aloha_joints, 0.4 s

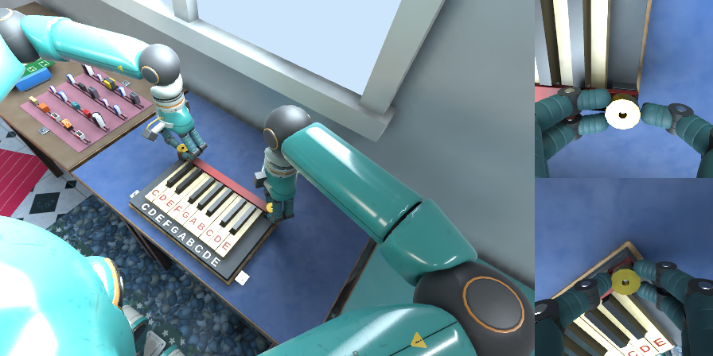R joints 117 65 -81 113 99 -83 -162, 467 -132 76, 0 2 -100, -56 -83 -2, 20, tips 0 -19 145, 12 17 146, -12 19 147. L joints 104 64 -68 113 -86 89 165, 464 136 58, -1 -3 -100, -4 100 -3, 24, tips 0 22 129, 12 -19 130, -12 -20 130. Torso joints 377. Base. Camera 189 -275 619, 50 29 -82, 59 -81 7
[1.820, 1.111, -1.186, 1.978, -1.508, 1.559, 2.888, 0.19, 0.000, 0.022, 0.129, 0.012, -0.019, 0.130, -0.012, -0.020, 0.130, 2.045, 1.140, -1.419, 1.976, 1.730, -1.443, -2.836, 0.16, 0.000, -0.019, 0.145, 0.012, 0.017, 0.146, -0.012, 0.019, 0.147, 0.377, 0.000, 0.000, 0.000]

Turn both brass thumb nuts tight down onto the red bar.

[1.815, 1.106, -1.180, 1.972, -1.506, 1.569, 2.683, 0.04, 0.000, 0.015, 0.126, 0.012, -0.013, 0.128, -0.012, -0.014, 0.128, 2.047, 1.140, -1.421, 1.979, 1.728, -1.443, -2.629, 0.02, 0.000, -0.005, 0.139, 0.012, 0.006, 0.143, -0.012, 0.006, 0.142, 0.377, 0.000, 0.000, 0.000]
